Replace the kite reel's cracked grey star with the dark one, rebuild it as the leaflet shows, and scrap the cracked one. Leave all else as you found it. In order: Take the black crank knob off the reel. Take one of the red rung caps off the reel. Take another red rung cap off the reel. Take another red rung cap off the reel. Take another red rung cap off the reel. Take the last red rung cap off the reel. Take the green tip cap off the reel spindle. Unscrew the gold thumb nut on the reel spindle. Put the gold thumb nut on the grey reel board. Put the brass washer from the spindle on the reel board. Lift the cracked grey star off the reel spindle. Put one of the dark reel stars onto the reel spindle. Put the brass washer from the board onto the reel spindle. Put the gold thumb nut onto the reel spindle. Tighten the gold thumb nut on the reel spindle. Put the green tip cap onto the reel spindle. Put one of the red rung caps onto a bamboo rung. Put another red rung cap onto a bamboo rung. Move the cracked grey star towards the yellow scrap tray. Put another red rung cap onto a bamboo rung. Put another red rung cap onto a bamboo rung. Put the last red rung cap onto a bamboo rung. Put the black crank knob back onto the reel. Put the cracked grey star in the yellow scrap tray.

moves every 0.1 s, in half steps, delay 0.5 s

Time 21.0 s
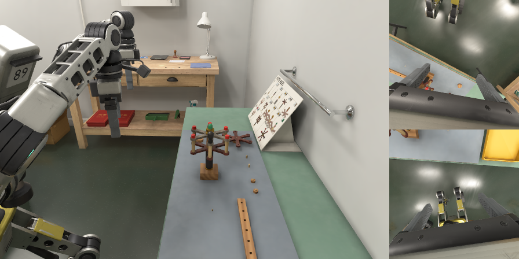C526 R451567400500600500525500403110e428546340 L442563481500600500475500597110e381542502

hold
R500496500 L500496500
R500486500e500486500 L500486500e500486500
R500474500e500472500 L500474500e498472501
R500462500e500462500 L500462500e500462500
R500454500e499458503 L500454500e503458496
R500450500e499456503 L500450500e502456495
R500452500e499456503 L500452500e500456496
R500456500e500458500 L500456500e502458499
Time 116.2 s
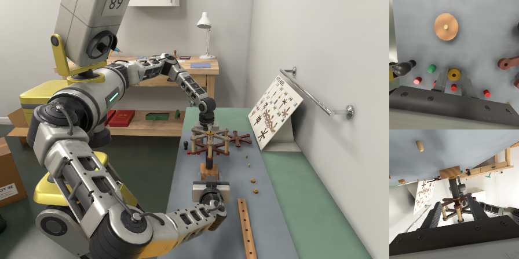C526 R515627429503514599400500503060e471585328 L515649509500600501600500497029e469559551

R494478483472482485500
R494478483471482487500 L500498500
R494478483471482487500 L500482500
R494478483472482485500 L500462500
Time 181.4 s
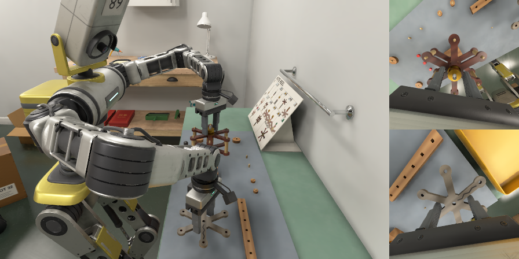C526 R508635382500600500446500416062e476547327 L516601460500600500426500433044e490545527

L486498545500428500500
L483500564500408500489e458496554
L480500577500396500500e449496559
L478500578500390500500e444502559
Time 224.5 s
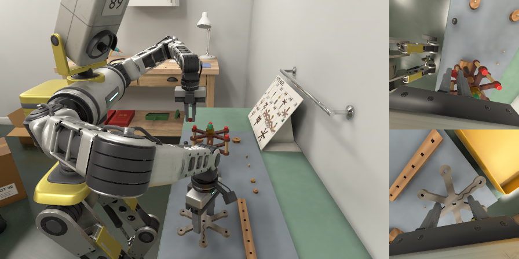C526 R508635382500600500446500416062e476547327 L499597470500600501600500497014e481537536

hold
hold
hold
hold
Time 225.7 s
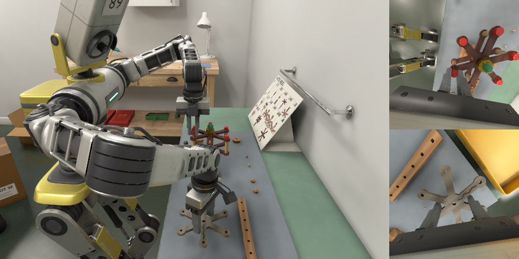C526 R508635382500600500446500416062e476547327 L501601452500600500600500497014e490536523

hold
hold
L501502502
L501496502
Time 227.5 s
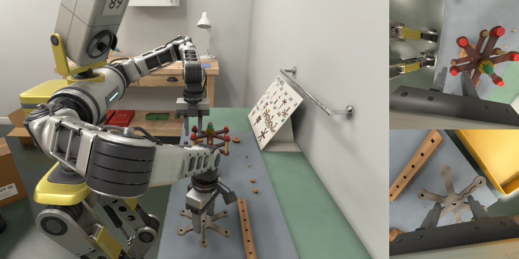C526 R508635382500600500446500416062e476547327 L501599453500600500600500497033e489535524

L484500599
L482500600
L484504599e414530565
L486510598
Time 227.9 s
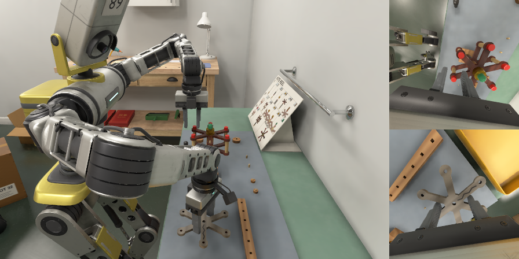C526 R508635382500600500446500416062e476547327 L499596464500600500600500497040e480536537

L485524592
L487542582
L489564563
L493578546
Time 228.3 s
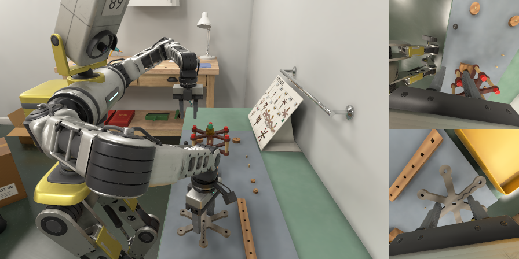C526 R508635382500600500446500416062e476547327 L495597486500600500600500497040e462543553

L495590527
L497596513
L500594504
L501584502
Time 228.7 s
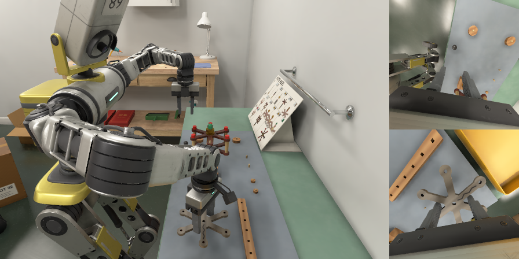C526 R508635382500600500446500416062e476547327 L492603505500600500600500497040e445553561

L500564500
L500542500
L500520500
hold
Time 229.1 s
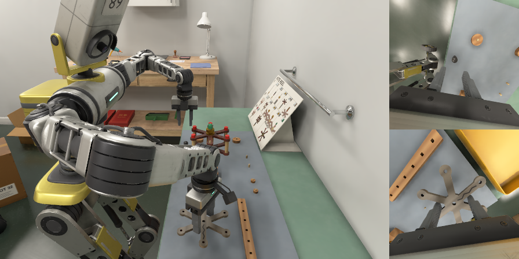C526 R508635382500600500446500416062e476547327 L491623510500600500600500497040e443557562

hold
L501514497
L503530496e520498495
L502542499e522498496
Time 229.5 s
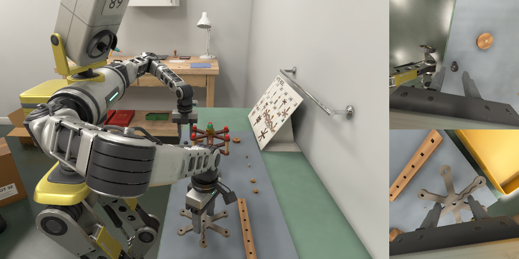C526 R508635382500600500446500416062e476547327 L491635510500600500600500497040e446559561

L503544501
L500536500
L500522500
L498510501
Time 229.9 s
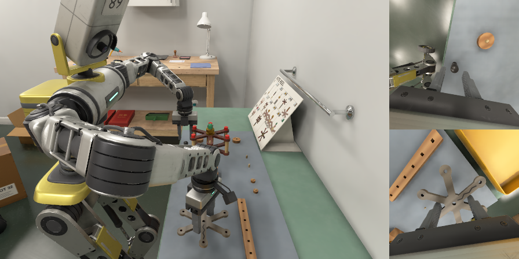C526 R508635382500600500446500416062e476547327 L491637510500600500600500497040e446559561

L500504500
hold
L500500500500500500460
hold
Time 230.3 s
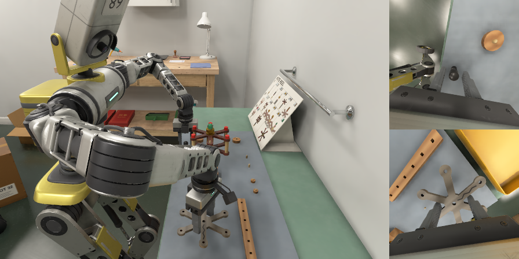C526 R508635382500600500446500416062e476547327 L491646509500600500600500497040e451560560

hold
hold
L500496500
L500482500
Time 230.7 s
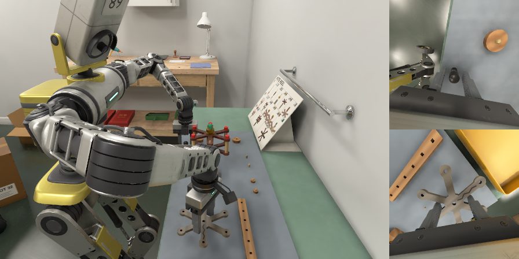C526 R508635382500600500446500416062e476547327 L492647509500600500600500497040e451560560

L500462500
L500436500
L500416500
L500402500
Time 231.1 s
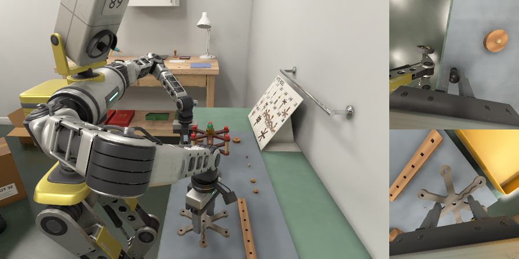C526 R508635382500600500446500416062e476547327 L491647510500600500600500497020e451560560

L500398500
L499396498
L501396497
L505396491
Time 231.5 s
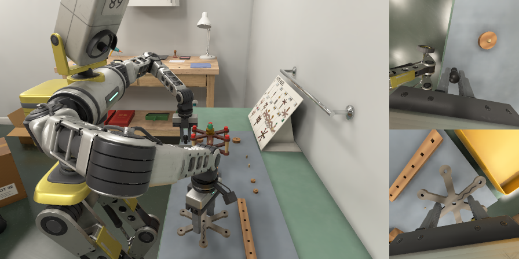C526 R508635382500600500446500416062e476547327 L491637510500600500600500497020e448559561

L507400479
L514414460e548454483
L519430444
L528450426
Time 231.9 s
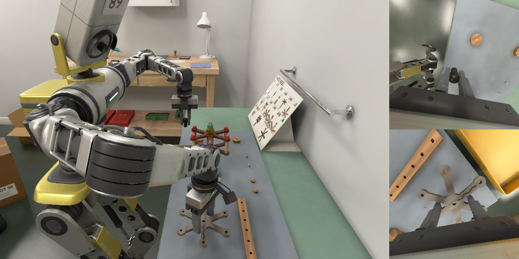C526 R508635382500600500446500416062e476547327 L492612509501600500600499497020e442555562

L532470411
L535486403
L534496401
L536500400e577466426
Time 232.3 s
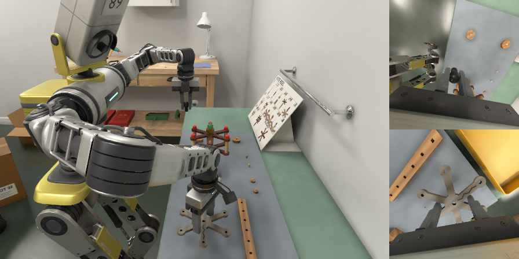C526 R508635382500600500446500416062e476547327 L494593502500600500600500497020e451547559

L536500400e570468421
L536500400e566478416
L535500403e560484413
L536502405e551488413
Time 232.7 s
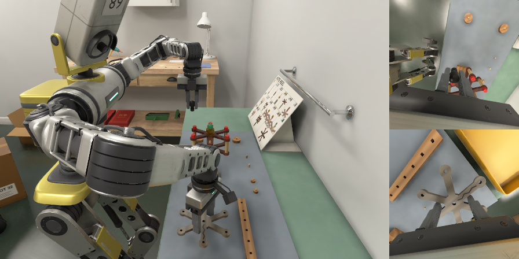C526 R508635382500600500446500416062e476547327 L501589481500600501600500497020e471537546

L534504410e543494414
L526512427e531500431
L519522448
L511530472
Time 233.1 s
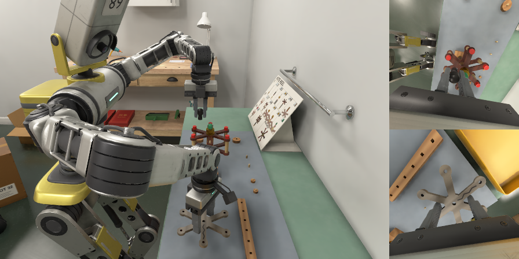C526 R508635382500600500446500416062e476547327 L509589460499600501600501497020e485532528

L505532488
L501520497
L500506500
hold
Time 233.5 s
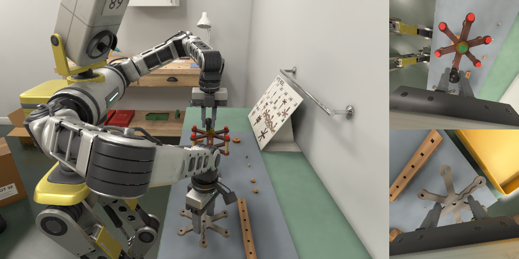C526 R508635382500600500446500416062e476547327 L514591444500600501600500497020e493532512

hold
L501510502
L501522502
L500524500
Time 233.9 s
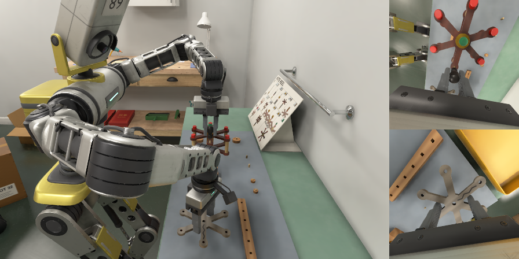C526 R508635382500600500446500416062e476547327 L515595442500600500600500497020e494534511

L502522499
L500520500
L500518500
hold
L499510503
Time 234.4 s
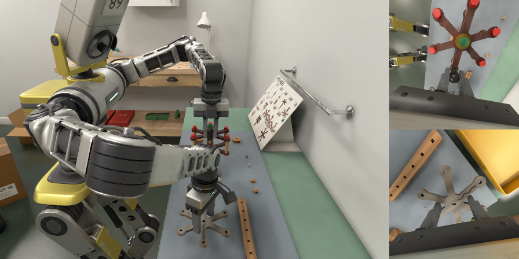C526 R508635382500600500446500416062e476547327 L515599442500600500600500497020e495536511

hold
hold
hold
R501500484500502500500 L502504504
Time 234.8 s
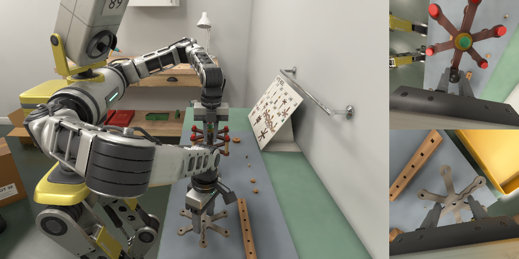C526 R508635382500600500446500416062e476547327 L515601442500600500600500497020e495537511

R502500463500506500500 L502498504
R500498437500510500500e453520454
R500498418500512500500 L500500500500500500520
R500500404500514500500
R502500399500516500500
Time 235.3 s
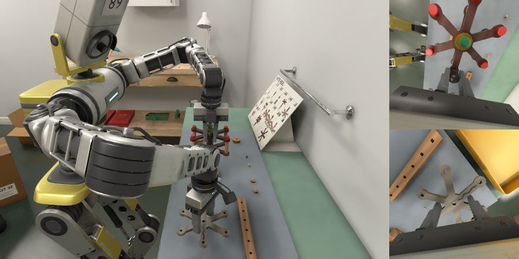C526 R508635381500600500446500416062e475547326 L515601442500600500600500497020e495537511

R501500397500516500500e434520461
R501500397498516501500e440520469 L500496500
R501502397498516501500 L500482500
R502500403500514500500 L500462500e493478499
